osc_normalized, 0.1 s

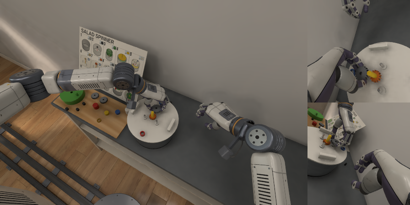R 580 -207 198, 17 30 -94, 47 81 35, 27, tips 15 26 124, 24 68 126, 6 68 125, -9 40 66, -21 39 60. L 567 -9 151, 1 -1 -100, -58 82 -1, 31, tips 15 -22 124, 24 -68 126, 6 -68 125, -10 -43 56, -22 -42 51. Base. Camera 241 -194 753, 47 29 -83, 49 -87 -2

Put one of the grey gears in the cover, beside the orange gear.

[0.000, 0.000, 0.000, 0.000, 0.000, 0.000, 0.45, 0.000, 0.000, 0.000, 0.000, 0.000, 0.000, 0.000, 0.000, 0.000, 0.000, 0.000, 0.000, 0.000, 0.000, 0.000, 0.001, 0.001, -0.024, 0.000, 0.000, 0.000, 0.66, 0.000, 0.000, 0.000, 0.000, 0.000, 0.000, 0.000, 0.000, 0.000, 0.000, 0.000, 0.000, 0.000, 0.000, 0.000, 0.000, 0.000, 0.000]
